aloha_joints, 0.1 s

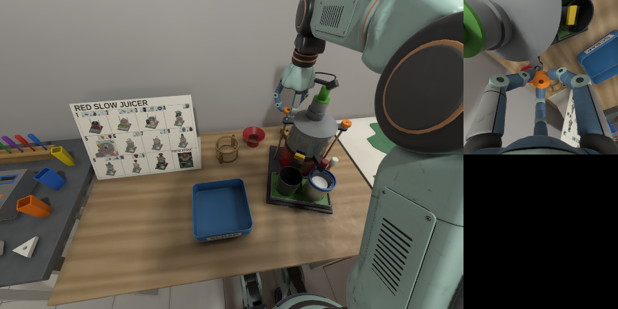R joints 6 15 76 2 78 -116, 505 -47 282, 0 1 -100, -33 94 1, 23, tips 0 -19 146, 17 10 146, -17 9 146. Torso joints 160. Base. Head -8 51. Camera 57 199 644, 62 -9 -78, -14 -99 0
[0.102, 0.257, 1.322, 0.027, 1.366, -2.018, 0.16, 0.000, -0.019, 0.146, 0.017, 0.010, 0.146, -0.017, 0.009, 0.146, 0.160, 0.000, 0.000, 0.000, -0.139, 0.890]

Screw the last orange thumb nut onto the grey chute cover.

[0.109, 0.263, 1.313, 0.020, 1.365, -2.124, 0.06, 0.000, -0.007, 0.141, 0.001, 0.001, 0.138, -0.002, 0.001, 0.138, 0.160, 0.000, 0.000, 0.000, -0.136, 0.890]
